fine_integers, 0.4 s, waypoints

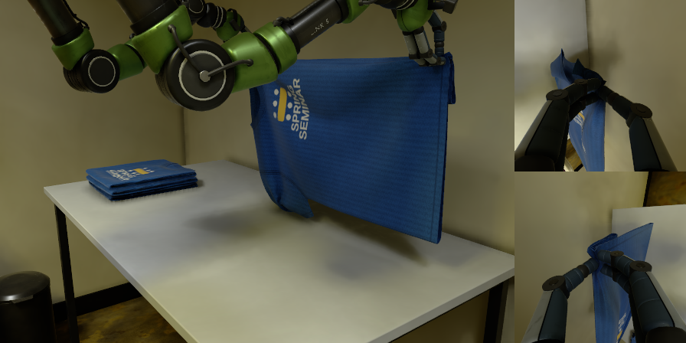R 776 -309 468, 63 0 -77, -77 -10 -63, 0, tips 0 -11 145, 12 5 146, -12 6 146. L 756 332 468, 63 0 -77, 77 -7 63, 0, tips 0 5 145, 12 -8 147, -12 -10 146. Base. Camera -39 -904 475, 53 81 -24, 83 -55 -1
77600,-30890,46793,-19305,17403,-6896,0,0,-1056,14472,1151,459,14585,-1151,607,14613,75632,33201,46849,18904,17681,6726,0,0,510,14539,1152,-806,14663,-1152,-952,14597,0,0,0

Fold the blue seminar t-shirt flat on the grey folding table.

71920,-30970,42553,-19663,17728,-6435,0,0,1630,12887,1152,-1640,13433,-1152,-1578,13464,69960,33104,42533,19255,18011,6281,1,0,-2362,12658,1152,1515,13427,-1151,1135,13596,0,0,0
